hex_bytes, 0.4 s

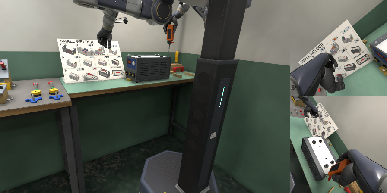R 174 -61 1217, 1 100 0, -89 1 46, 36, tips 15 21 124, 22 72 125, 4 72 125, -13 72 121, -28 69 109. L -240 67 1060, 0 100 0, 56 0 -83, 16, tips 17 -25 106, 17 -69 107, 7 -43 74, -10 -41 66, -21 -39 60. Base. Camera 1104, 2 34 94, 100 -5 0

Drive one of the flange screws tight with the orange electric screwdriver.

800800800800800800C86800800800800800800800800800800800800800800800800800800800800800D51800800800800800800800800800800800800800800800800800800
